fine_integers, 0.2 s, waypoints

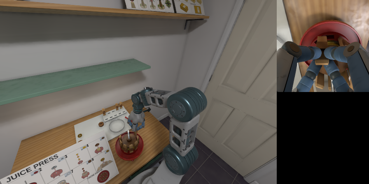R 403 -119 172, 2 10 -99, -68 73 6, 14, tips 0 -17 156, 17 0 157, 0 16 157, -16 0 157. Base. Camera 14 114 781, 69 -46 -55, -55 -83 0
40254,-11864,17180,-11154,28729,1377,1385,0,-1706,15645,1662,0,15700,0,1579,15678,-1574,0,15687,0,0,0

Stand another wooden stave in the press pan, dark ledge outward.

38508,-11341,16699,-12023,28532,1524,29,0,-478,15004,-331,0,14538,0,-312,14584,358,0,14552,1,3,-3
